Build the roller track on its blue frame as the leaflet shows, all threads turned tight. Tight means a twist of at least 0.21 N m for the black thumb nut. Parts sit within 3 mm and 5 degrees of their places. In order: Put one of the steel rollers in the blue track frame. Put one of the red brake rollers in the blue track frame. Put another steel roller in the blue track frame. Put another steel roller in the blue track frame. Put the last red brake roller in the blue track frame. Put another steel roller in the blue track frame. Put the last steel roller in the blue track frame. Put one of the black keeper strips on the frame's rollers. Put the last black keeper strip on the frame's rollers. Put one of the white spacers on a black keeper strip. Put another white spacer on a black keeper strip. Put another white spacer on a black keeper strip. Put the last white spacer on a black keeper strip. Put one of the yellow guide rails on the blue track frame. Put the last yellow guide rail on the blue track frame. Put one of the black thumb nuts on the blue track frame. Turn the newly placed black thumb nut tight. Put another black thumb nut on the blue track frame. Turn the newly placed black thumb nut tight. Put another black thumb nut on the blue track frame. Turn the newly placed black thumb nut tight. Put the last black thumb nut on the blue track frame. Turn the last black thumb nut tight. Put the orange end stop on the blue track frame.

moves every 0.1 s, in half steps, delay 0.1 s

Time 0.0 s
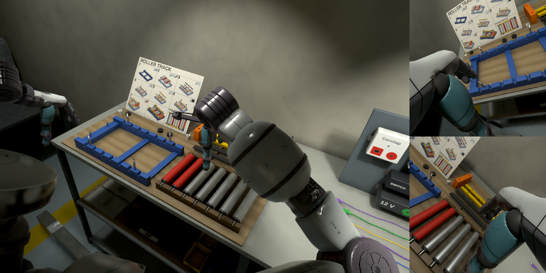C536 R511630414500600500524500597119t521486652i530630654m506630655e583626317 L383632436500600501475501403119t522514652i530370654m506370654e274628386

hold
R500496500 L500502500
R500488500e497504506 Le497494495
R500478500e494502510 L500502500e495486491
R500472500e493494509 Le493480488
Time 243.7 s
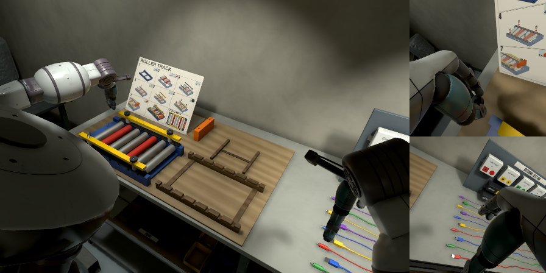C536 R584615344500600500571500570119t521486652i530630654m506630655e593618228 L393665538499600502536502407018t522461653i530424654m505422655e330610424

L486488413496540498500
L491488413496540498500e433454428
L492488414497540499500
L494488415499540498500
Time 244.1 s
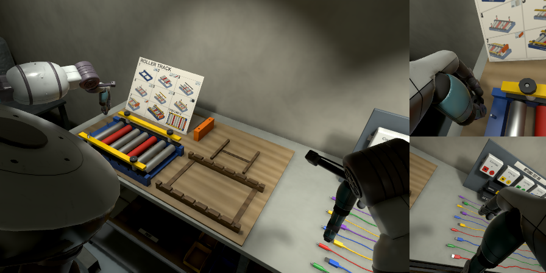C536 R584616344500600500571500570119t521486652i530630654m506630655e593618228 L391663520499600501508501400018t522461653i529423654m506422655e315599410

L493488413499540498500
L492488412496540498500
L493486413496540498500
L493486416497540499500t500478492m501511495e461470430
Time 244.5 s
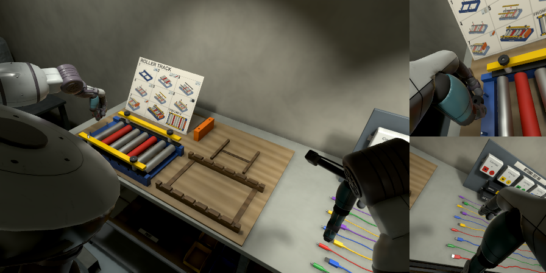C536 R584615344500600500571500570119t521486652i530630654m506630655e593618228 L389660503500600501481501402018t522461653i529423654m506422655e304591396

L493488416499540498500e463478429
L493488416499540498500
L493488413497540499500
L494490418497540499500
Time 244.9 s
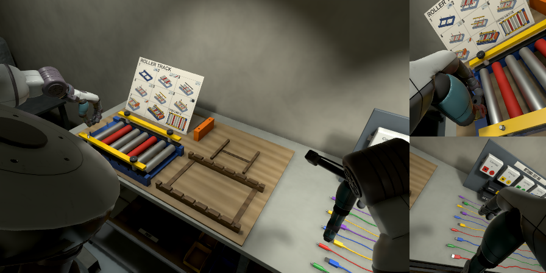C536 R584615344500600500571500570119t521486652i530630654m506630655e593618228 L388657486500600501454501411018t521461653i529424654m506422655e297585381

L496504433496532498500
L496520454496522498500
L498520476497512499500
Lt501480494i500510497m500510496
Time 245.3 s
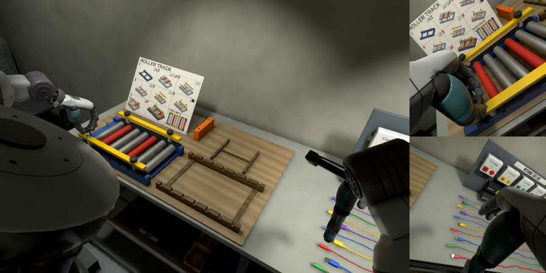C536 R584615343500600500571500570119t521486652i530630654m506630655e593618228 L387659473500600500437500422018t521461653i529424654m506422655e293583371

Lt500485496i500507498m500509497
hold
hold
L502504499503500501500
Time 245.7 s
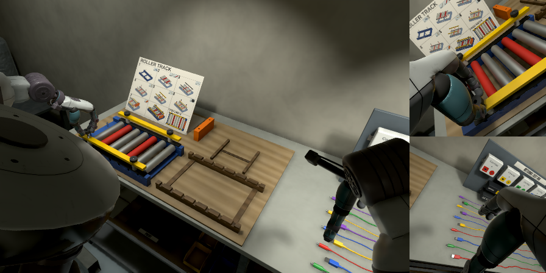C536 R584615344500600500571500570119t521486652i530630654m506630655e593618228 L387659473500600500437500423019t521462653i530424654m505422655e293583371

L504510500
L503518501503500501500
L501520502
L500514500
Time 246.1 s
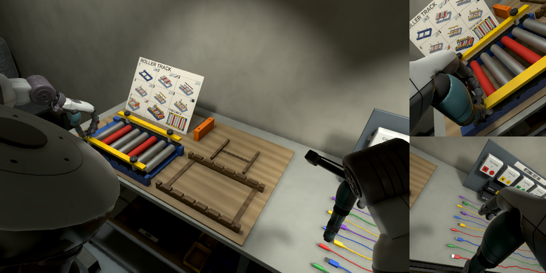C536 R584615344500600500571500570119t521486652i530630654m506630655e593618228 L387662473499600502437501423019t521462653i530424654m505422655e293582371

hold
hold
L499502498503504501500
L499506498503512501500
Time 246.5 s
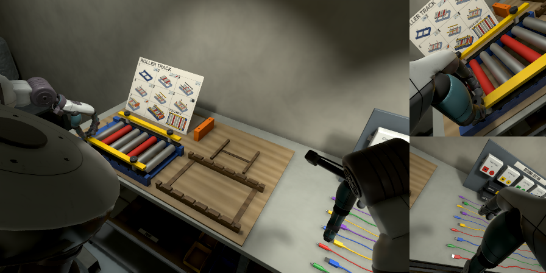C536 R584615344500600500571500570119t521486652i530630654m506630655e593618228 L387663473500600502437501423019t521462653i530424654m505422655e293582371

L499508498501532502500e496526505
L497504499498548501500
L497502499498558501500
L499502498500544500500t500493498i500503499m500504498
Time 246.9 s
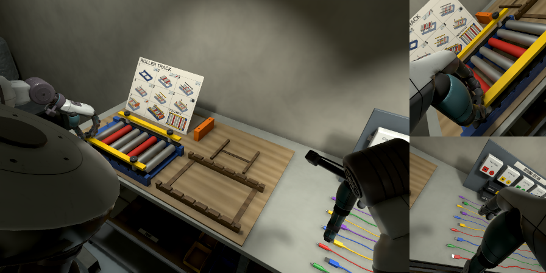C536 R584615344500600500571500570119t521486652i530630654m506630655e593618228 L387663473499600503420501440019t521462653i530424654m505422655e293587372

L499500498t499500500i500499500m500499500
Lt499500500
Lt500501500i500499500m500499500
Lm500499500
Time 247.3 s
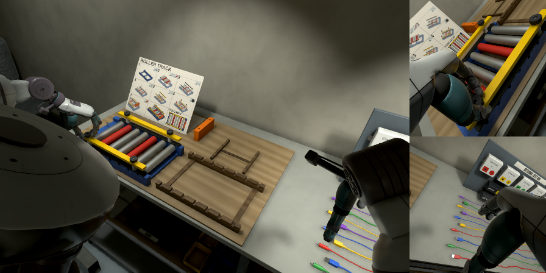C536 R584615344500600500571500570119t521486652i530630654m506630655e593618228 L386663472499600504412501453022t521463653i530422654m505420655e293590373

Lt500502500i500498500m500498500
Lt500506500i500495500m500494500
Lt500506500i500494500m501494500
Lt500504500i500495500m501496500
Lm501499500
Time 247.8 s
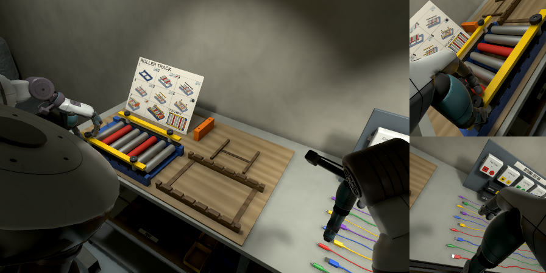C536 R584615344500600500571500570119t521486652i530630654m506630655e593618228 L386664472499600503412501452033t521469653i530417654m505414655e293590374

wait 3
L501498502
L505500520497502499500
L512504548495502499500
L523506556
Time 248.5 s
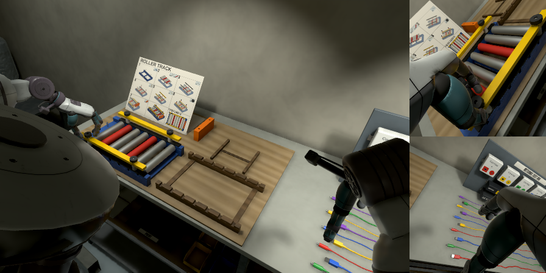C536 R584615343500600500571500570119t521486652i530630654m506630655e593618228 L387663474500600503412501453035t521470653i530415654m506414655e293591375

L535504544t500496499
L551500519t501492499
L561498494t503491499
L544498468500498500500t505492499e501500502
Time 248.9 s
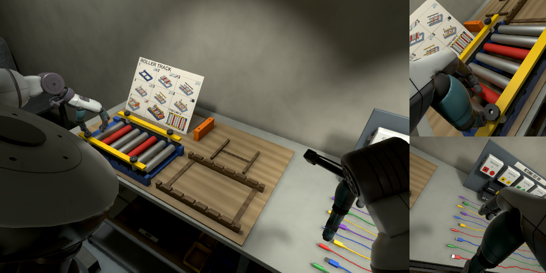C536 R584615344500600500571500570119t521486652i530630654m506630655e593618228 L392664482500600500412500453039t517474653i530415654m506414655e298593385

L513500446t507496500
L477498449t502500500
L460498463t500503501
L456500491t498505501
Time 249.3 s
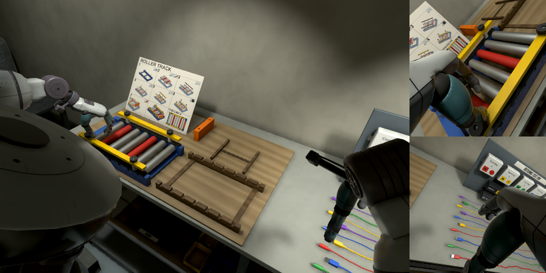C536 R584616343500600500571500570119t521486652i530630654m506630655e593618228 L397664474500600501412500453030t523465652i530415654m506414655e296592382

L457502514t497507501
L466502534t496507501
L483502547t491505500
L508502549t491499499
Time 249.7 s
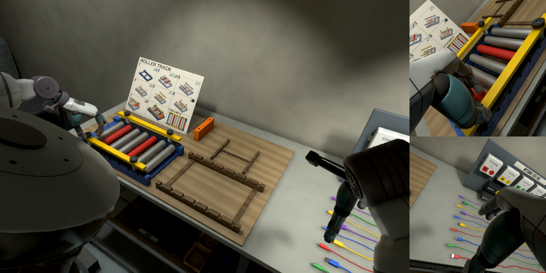C536 R584615343500600500571500570119t521486652i530630654m506630655e593618228 L389664474500600500412500452038t527473654i530415654m506414655e294591378

L529502541t493494499
L548500518t497492499
L560498495t501491499e514508529
L542498469t504493500e501502502
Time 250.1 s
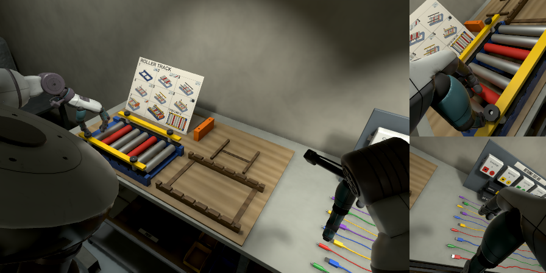C536 R584615344500600500571500570119t521486652i530630654m506630655e593618228 L392664482500600500412500452039t515474653i530415654m506414655e298593385

L510498450t506497500
L478498450t504500500
L461500465t504505501
L454502490t502507501
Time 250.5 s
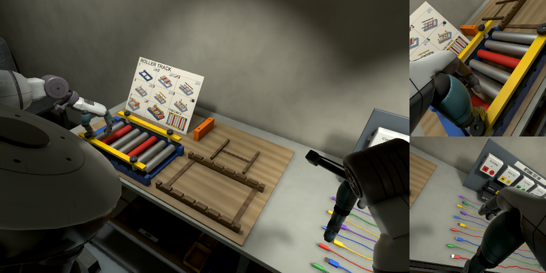C536 R584616344500600500571500570119t521486652i530630654m506630655e593618228 L397664474500600501412500453028t521463652i530415654m506414655e296592382

L454504513t499509502
L465502532t497508501
L481502546t493506501
L507502547t492500500
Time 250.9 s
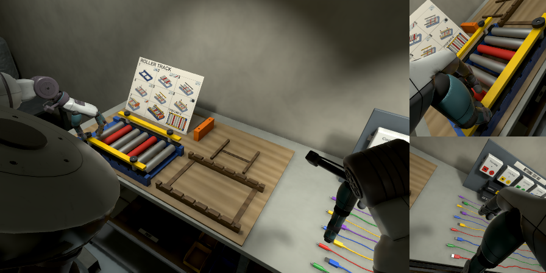C536 R584615343500600500571500570119t521486652i530630654m506630655e593618228 L389664474500600500412500452038t528473654i530415654m506414655e294591378

L529500541t493496499
L549500520t496493499
L561500497t500490499e515508530
L545498469t504490499e502502503
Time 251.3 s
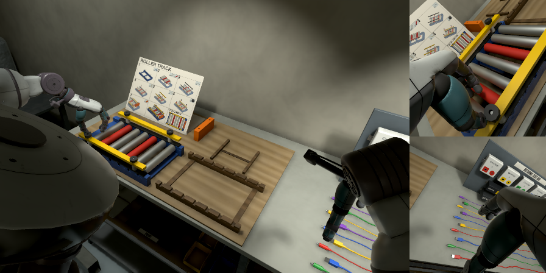C536 R584615344500600500571500570119t521486652i530630654m506630655e593618228 L392664482500600500412500452042t515477654i530415654m506414655e298593385

L512498449t508493500e486492471
L477498449t506497500e476488451
L460500463
L454502490t503505501
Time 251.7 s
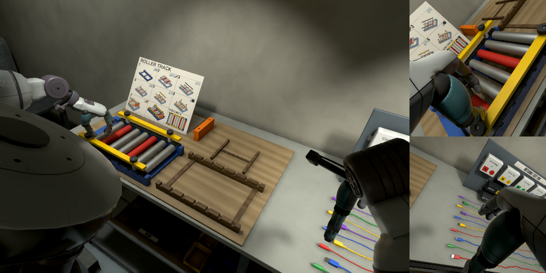C536 R585615344500600500571500570119t521486652i530630654m506630655e593618228 L397664475500600501412500453028t521463652i530415654m506414655e296592382

L455502515t500508501
L466502534t497508501
L482502545t491508501
L506502550
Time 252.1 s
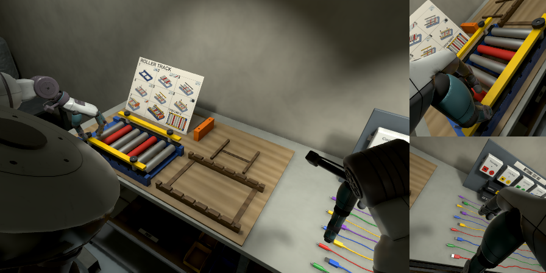C536 R584615343500600500571500570119t521486652i530630654m506630655e593618228 L389664474500600500412500452036t531470653i530415654m506414655e294592378

L528502544t490495499
L548502523t494491498
L561500497t498489498
L544498468t503490499
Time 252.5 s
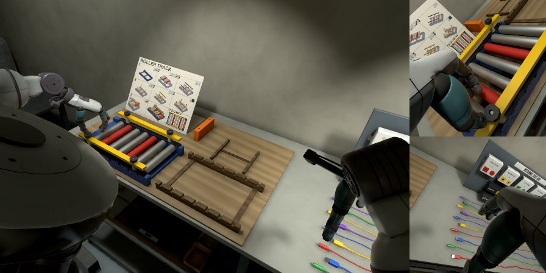C536 R584615344500600500571500570119t521486652i530630654m506630655e593618228 L392664482500600500412500452041t516476653i530415654m506414655e298594385

L511498447t506494500
L478498450t505499501e478492455
L461500465t504504501
L449502488t502507501
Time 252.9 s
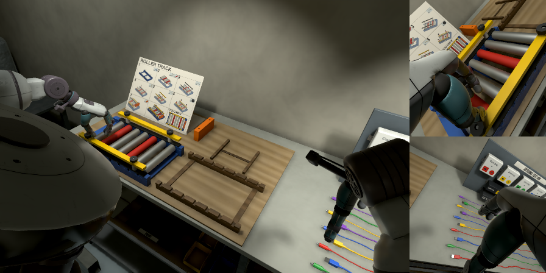C536 R584616343500600500571500570119t521486652i530630654m506630655e593618228 L397664474500600501412500453028t520463652i530415654m506414655e296592382

L443502506t499508501
L455502510t497508501
L476502507t495505501
Lt498501500
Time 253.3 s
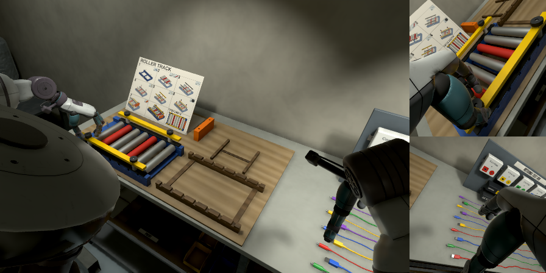C536 R584615344500600500571500570119t521486652i530630654m506630655e593618228 L387664473500600501412501452036t523470653i530415654m506414655e293591375

Lt499498500
L503498501
L505500520
L510500545t500499500
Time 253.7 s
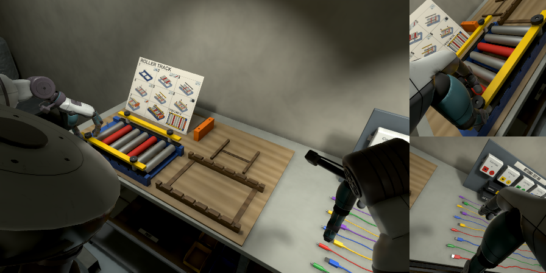C536 R584615344500600500571500570119t521486652i530630654m506630655e593618228 L386664473500600500412500453036t521470653i530415654m506414655e293592375

L521502552498502501500
L537502543
L554500522t501494499
L567498496t502494499
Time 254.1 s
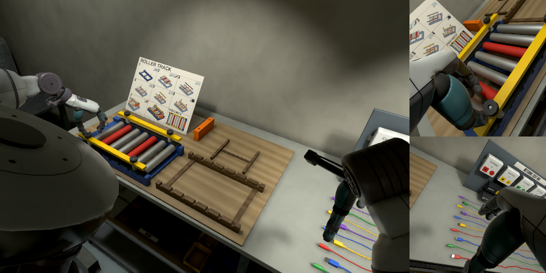C536 R584615344500600500571500570119t521486652i530630654m506630655e593618228 L390664482500600499412500453039t519474654i530415654m506414655e297593384

L548498463t503494499e500500500
L513498439t502498500e482492464
L476500442t501501500e473488446
L456498461
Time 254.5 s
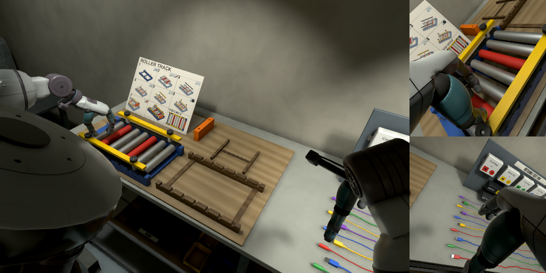C536 R585616344500600500571500570119t521486652i530630654m506630655e594618228 L399664477499600500412499453033t521468653i530415654m506414655e298593385

L450500490t500502500
L452502517t498503501
L467502538
L486502552500500500500t495501500
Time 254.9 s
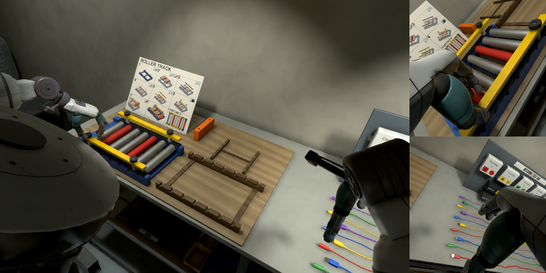C536 R584615343500600500571500570119t521486652i530630654m506630655e593618228 L390664473500600500412500453035t525469653i530415654m506414655e294592377

L511502551
L532502544t496494499
L553500520t499493499
L567498496t501493499
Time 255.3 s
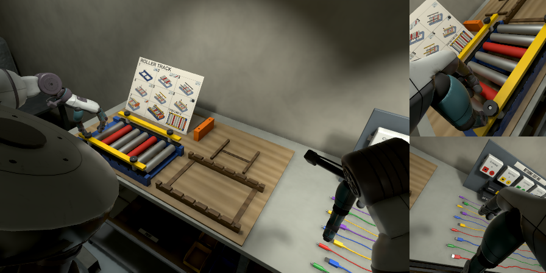C536 R584615344500600500571500570119t521486652i530630654m506630655e593618228 L390664482500600500412500453040t518474654i530415654m506414655e297594384

L547498466t502495499e502500503
L512498442t503499500e484494468
L474500443t502501500
L456500461t501502501
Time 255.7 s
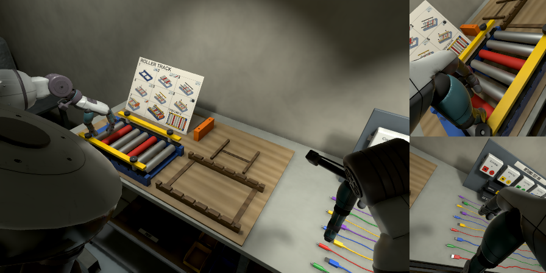C536 R585616344500600500571500570119t521486652i530630654m506630655e594618228 L399664477499600500412499453032t520467653i530415654m506414655e298593385

L447500489
L443502510m500501500
L458502515500482500500t499500500
L480502509500456500500t499495499i500502500m500502499e496468477
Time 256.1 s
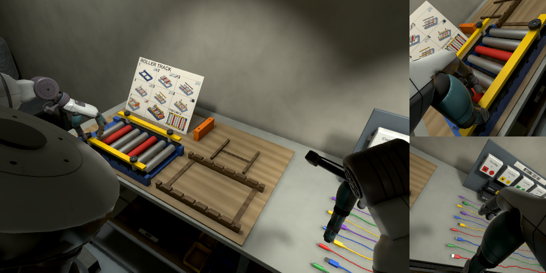C536 R584615343500600500571500570119t521486652i530630654m506630655e593618228 L389664472500600500412500453034t523469654i530415654m506414655e294592376

L497500502500440500500t500490498i500505499m500503499e501452481
L502496499500438500500t501489498i500507499m500504499
L503498501500438500500t500502500i500500501m500501500e503472494
L504500502500448500500i500497501m500501501
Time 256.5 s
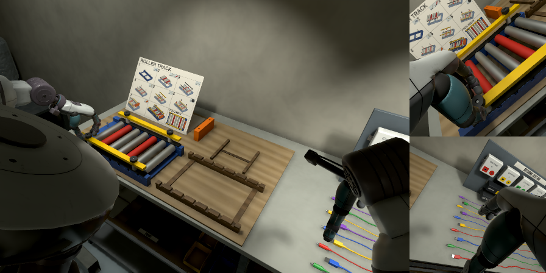C536 R584615344500600500571500570119t521486652i530630654m506630655e593618228 L386664473500600500434500425025t521464653i530419654m506417654e293583372

L503500505502470499500m500504501
hold
Lm500506500
Lm500506500
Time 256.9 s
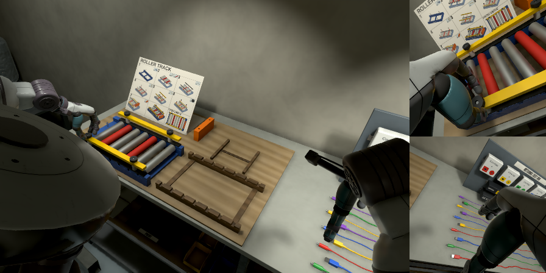C536 R584615344500600500571500570119t521486652i530630654m506630655e593618228 L387664474501600500454500411028t521467653i530416655m506421655e294582372

Li500501500m500501500
Lt501491499i500506499m500503498
Lt502481495i500513496m500506496
Lt502478494i500514496m500508496
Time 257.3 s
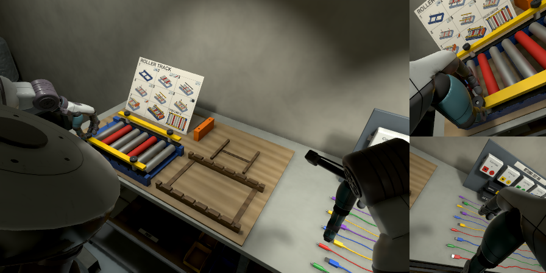C536 R584615344500600500571500570119t521486652i530630654m506630655e593618228 L387664474501600500453500412023t522465653i530420654m506423655e294582372

L500500500t501486496i500505498m500506497
L500500500500508500500t501483495i500508498m501509497
L500500500498530501500e506478503
L500500500500548500500
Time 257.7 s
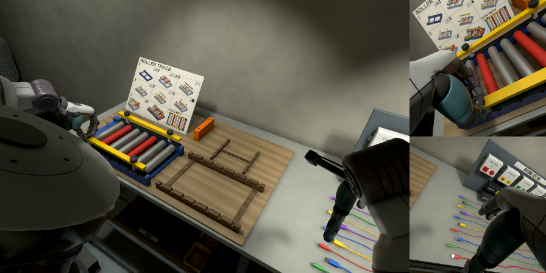C536 R584615344500600500571500570119t521486652i530630654m506630655e593618228 L387664473500600500450500414019t522463652i530424653m506423654e294582372

L500500500500556500500t500482495
L498500501500558500500t500478493i499511497m500511496
L498500501500564500500t501475492i499513496
L498500501500568500500m500511495
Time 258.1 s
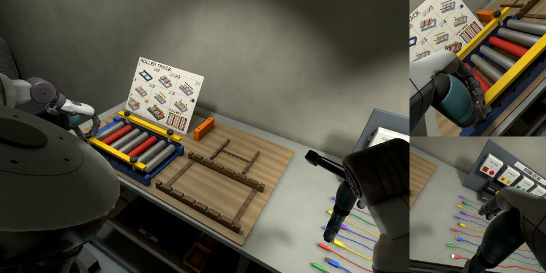C536 R584615343500600500571500570119t521486652i530630654m506630655e593618228 L386664473500600500420500440019t523463652i530424653m506424655e294583373

L498500501498570501500
L498500501498580501500
L498500501498594501500
L499500503498606501500
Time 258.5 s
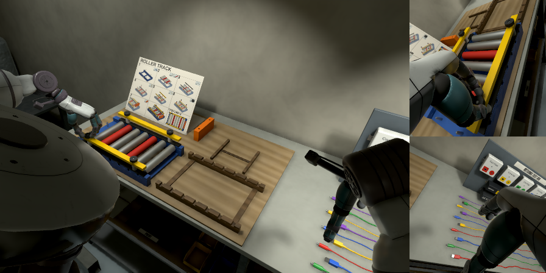C536 R584615344500600500571500570119t521486652i530630654m506630655e593618228 L386664473500600501401500489018t523463653i530424653m505424654e295594381

L499500503498614501500
L499500503498618504500t499475491
L499500503498620504500
L499498503498594504500
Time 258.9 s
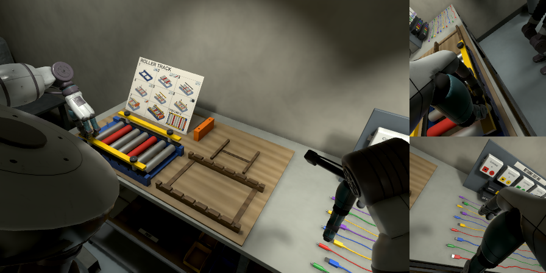C536 R584615344500600500571500570119t521486652i530630654m506630655e593618228 L385664473501600501423500563018t523462652i530424654m505424654e305600399

L501498502498550504500
hold
hold
hold
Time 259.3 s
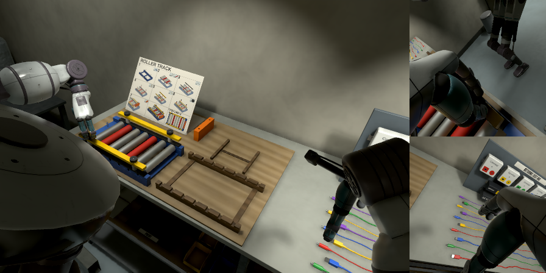C536 R584615344500600500571500570119t521486652i530630654m506630655e594618228 L385664474500600500447500585018t523462652i530424654m505424654e313603408

L503500501501490502500t499487497i500507498m501506498
L502500499501480502500t500501500i500501500m500501500e487504486
L502500499501464502500i500499500m500499500
L503500501501448502500
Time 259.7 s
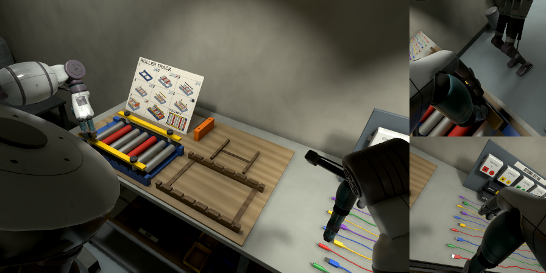C536 R584615343500600500571500570119t521486652i530630654m506630655e593618228 L385664473500600500440500580021t523465653i530424654m505423655e312603407

L500500500500426500500t500499500i500499500m500498500
L501500497500408500500i500499500m500498500
L499500498502398499500t501501500i499497500m500496500e440480410
L501500497502398499500t501501499m500497500
